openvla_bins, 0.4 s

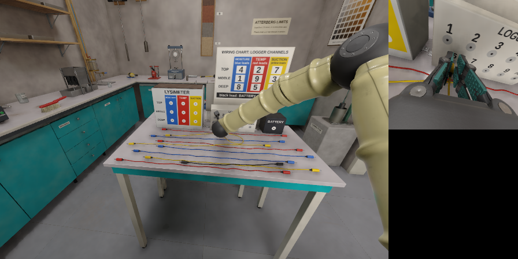R 153 -29 919, 13 -10 99, 99 6 -12, 12. Base. Camera 1319, 0 -88 -47

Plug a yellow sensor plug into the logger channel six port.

128 127 129 129 128 127 1 128 128 128
